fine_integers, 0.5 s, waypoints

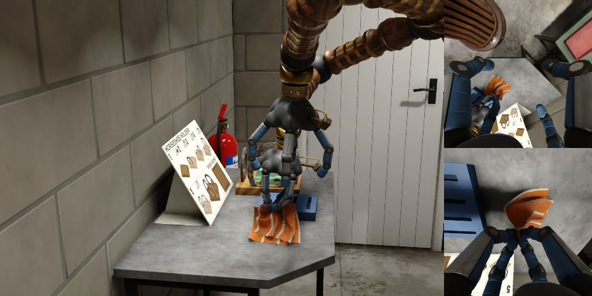R 535 -82 96, 19 1 -98, 66 74 14, 2, tips 0 -14 178, 15 2 177, 2 8 180, -14 1 180. L 464 202 302, 7 -8 -99, 0 100 -8, 137, tips 0 79 179, 79 0 179, 0 -78 179, -79 0 178. Base. Camera 364 1432 682, 20 -94 -26, -98 -20 -3
53510,-8197,9614,10652,27672,1203,244,0,-1370,17830,1496,217,17694,161,833,18004,-1407,141,17975,46410,20168,30216,-13,30649,-1284,13715,0,7870,17863,7853,20,17898,21,-7805,17902,-7879,-44,17844,0,0,0

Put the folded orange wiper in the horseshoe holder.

54161,-13055,19788,11350,29082,185,0,0,56,16927,-336,29,16575,-39,-1657,16307,1107,-44,16370,46422,20165,30194,-13,30647,-1283,13758,0,7893,17864,7890,20,17898,21,-7843,17902,-7915,-44,17844,-14,2,-1
